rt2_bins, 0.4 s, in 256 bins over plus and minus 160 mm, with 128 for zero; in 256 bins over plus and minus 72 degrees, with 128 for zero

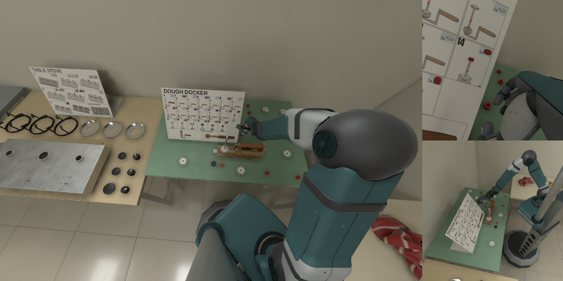R 392 429 99, -14 27 -95, 89 46 0, 20, tips 16 22 106, 17 71 107, 6 44 74. Base. Head 50 62. Camera -19 222 763, 30 36 -88, 76 -65 0

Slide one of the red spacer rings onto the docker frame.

0 172 143 84 130 129 121 210 128 129 128 128 127 128 128 128 128 128 128 128 128 128
